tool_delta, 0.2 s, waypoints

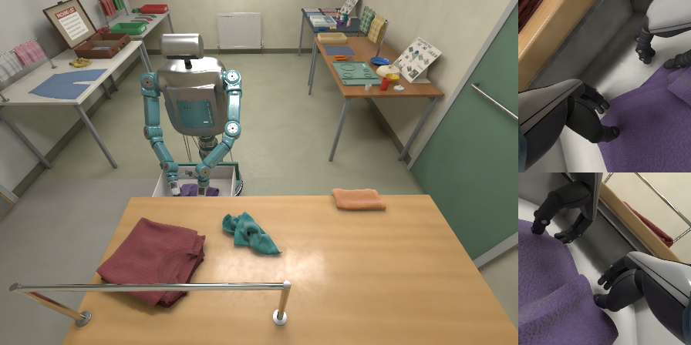R -478 1137 846, 8 94 -33, 24 -34 -91, 21, tips 15 29 124, 21 64 126, 4 65 126. L -335 1133 854, 2 97 24, 9 -24 97, 40, tips 16 -19 124, 21 -74 125, 4 -74 125. Base. Camera 1793, 0 72 70, 100 1 0

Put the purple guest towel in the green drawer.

R500499501500500500502t500498501i500500500m500500500 L503502499493502491498t500499500i500501500m500500500
